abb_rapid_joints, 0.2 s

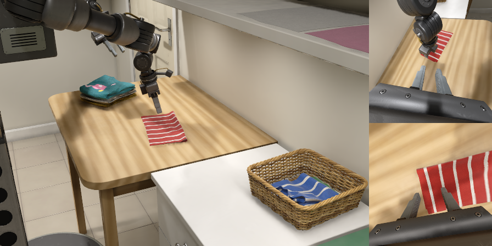R joints 65 -13 -98 52 -71 -30 -14, 528 56 45, 22 -6 -97, -23 -97 0, 53. L joints 86 67 -108 135 -29 -15 54, 426 213 257, 33 -61 -72, -94 -13 -33, 26. Torso joints 862. Camera -36 -1467 691, 37 83 -40, 91 -42 -2
T_ROB_R: MoveAbsJ [65.5,-13.5,-97.5,51.8,-70.7,-30.4,-13.6], vmax, fine, tool0;
T_ROB_R: g_MoveTo 52.8;
T_ROB_L: MoveAbsJ [86.0,66.8,-108.3,134.8,-29.4,-15.2,53.6], vmax, fine, tool0;
T_ROB_L: g_MoveTo 25.9;
Set_torso [862.1];

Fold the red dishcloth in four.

T_ROB_R: MoveAbsJ [64.5,-16.1,-98.7,45.1,-69.2,-28.2,-17.3], vmax, fine, tool0;
